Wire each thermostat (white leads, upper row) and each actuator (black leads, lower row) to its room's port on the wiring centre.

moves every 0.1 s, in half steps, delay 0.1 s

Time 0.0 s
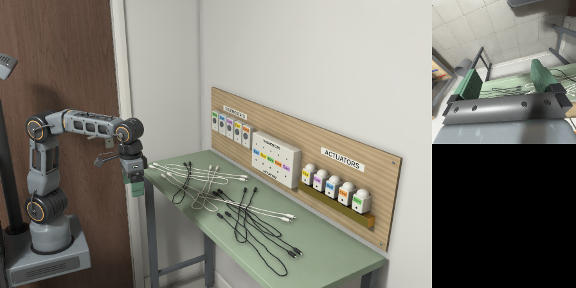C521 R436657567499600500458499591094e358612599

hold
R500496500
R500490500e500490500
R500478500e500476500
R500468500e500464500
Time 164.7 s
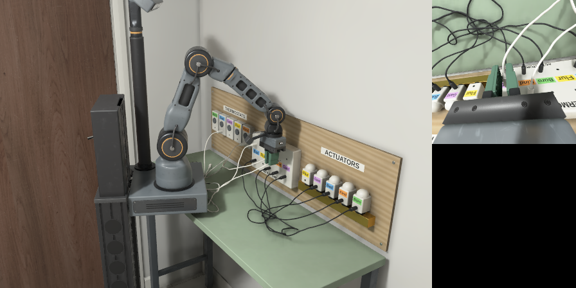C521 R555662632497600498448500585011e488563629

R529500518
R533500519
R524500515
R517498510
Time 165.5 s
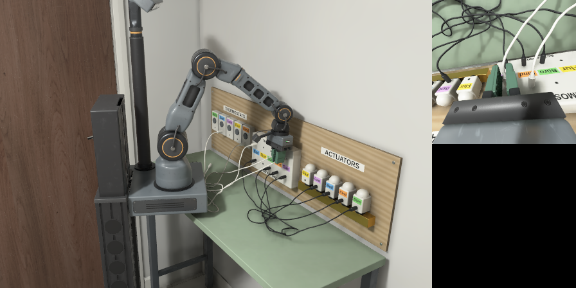C521 R562662636496600498448500585011e494565630

hold
R512500507
R519500512
R522500515
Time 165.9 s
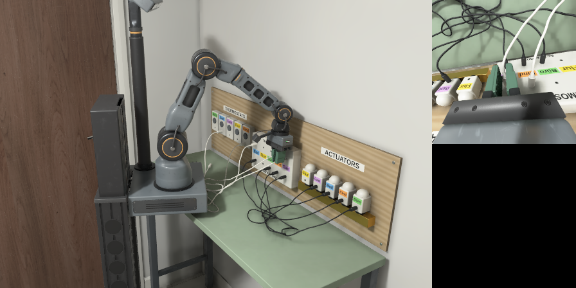C521 R562662637496600498448500585011e494565630

R524500515
hold
hold
hold
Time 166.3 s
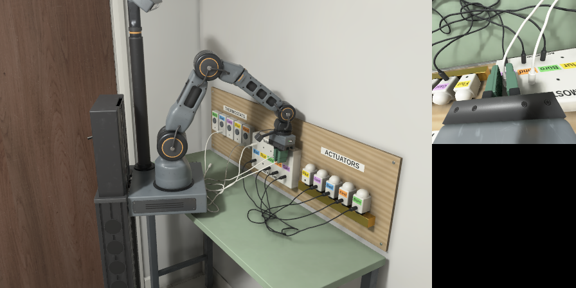C521 R564662638494600497448500585012e496566631

R505500503
R498500499
R495500497
hold
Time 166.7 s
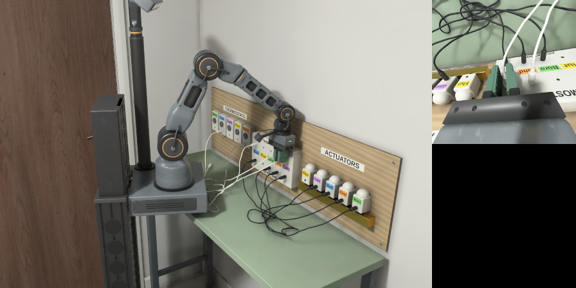C521 R564662638496600498448500585011e495566631

hold
R496498499500500500515
R495498497
hold
hold
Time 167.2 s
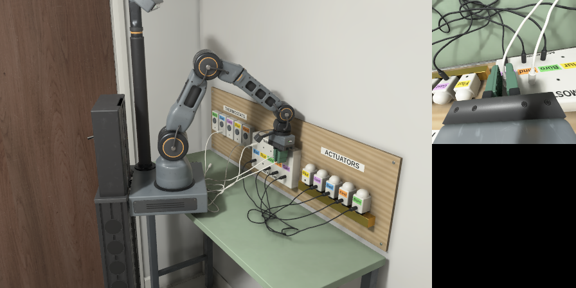C521 R564662638497600498448500585014e495566631

hold
R500502502
hold
R500500500
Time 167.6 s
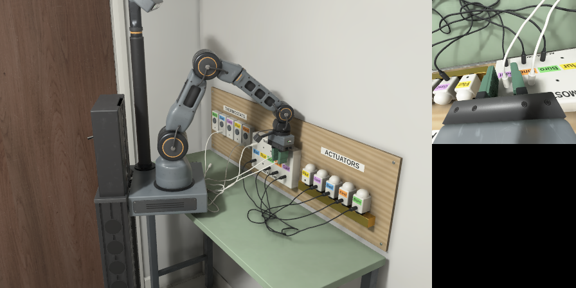C521 R563662638497600498448500585026e495566631

hold
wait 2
R488482493500500500495
R471462484
R445450476500498500500
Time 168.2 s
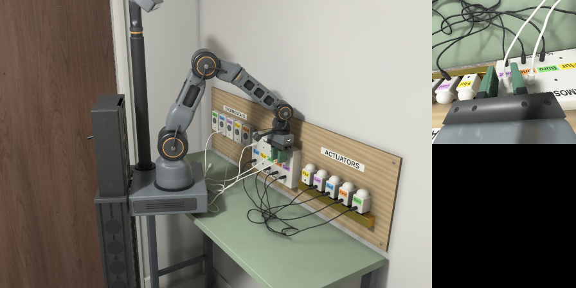C521 R561659636497600498448500585022e491564630

R423452482500494500500
R413474523500486500500
R415500572502476500500
R423518605502470500500
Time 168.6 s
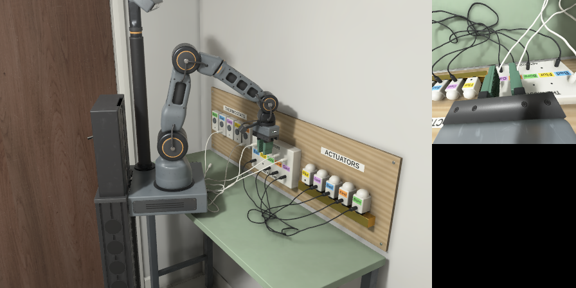C521 R546653638498600498442500582021e477560629

R429524612502470500500
R431526614502470500500
R432528616502468500500
R432530618504468499500
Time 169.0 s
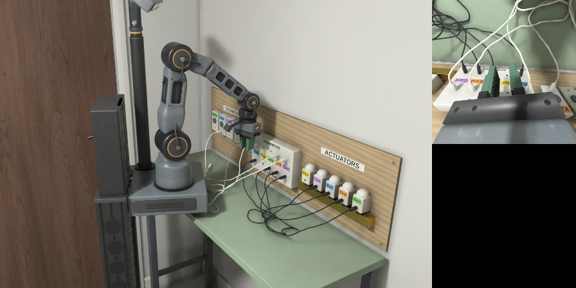C521 R532657660499600498426500567021e470559630

R432530618504470499500
R432530616504470499500
R434532617504470501500
R434534617504468501500
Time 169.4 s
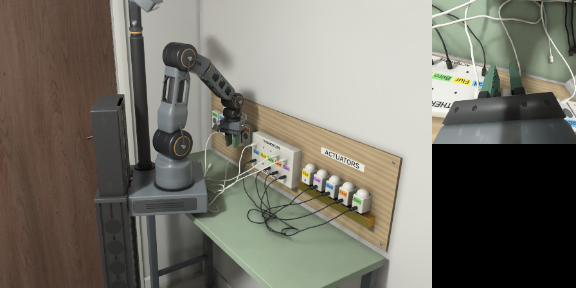C521 R516664687500600500412500547021e473560638

R434536617502468501500
R434536617504470499500
R435540615504472499500
R446558600504476501500
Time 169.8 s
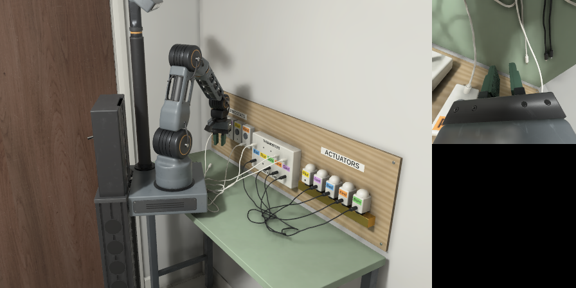C521 R505670708501600501404501529021e475563649

R459576578502482501500
R478588553502490501500
R491586531
R498568517
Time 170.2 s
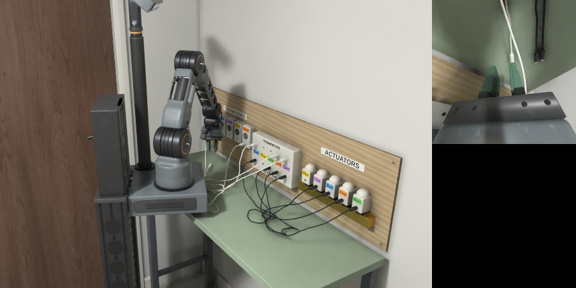C521 R498686722500600502402500519021e478571666

R500544510
R499520504
hold
hold
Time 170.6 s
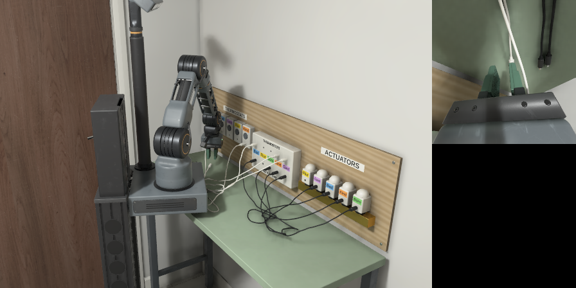C521 R498694723500600503402500519021e480576674

R500500500
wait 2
R500522500
R499544502
R489554505
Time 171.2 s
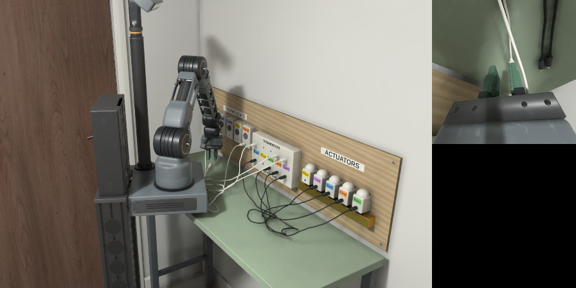C521 R498698723500600503402500519021e481579676

R479550507
R479540505
R486530503
R496516501
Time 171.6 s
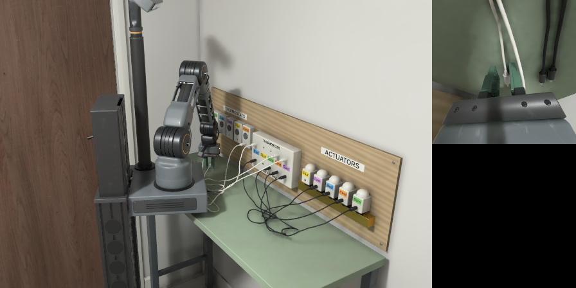C521 R494706724500600503402500519021e481583681

hold
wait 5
R500500498500500500479
hold
R500500500
